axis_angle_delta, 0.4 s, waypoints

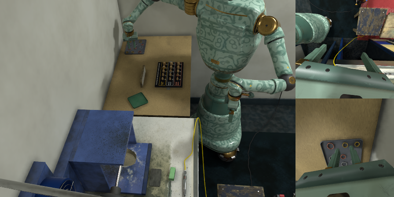R 182 -702 59, 0 0 -100, 67 -74 0, 30. L 414 263 139, 0 0 -100, 93 37 0, 110. Base. Camera 1426 641 1358, -49 -49 -72, -63 77 -10

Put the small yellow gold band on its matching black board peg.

right position: -0.1 -0.1 -4.3; rotation: 0.00 0.00 -1.00 3.6
left position: 0.0 0.0 0.0
base: 0.0 0.0 0.0
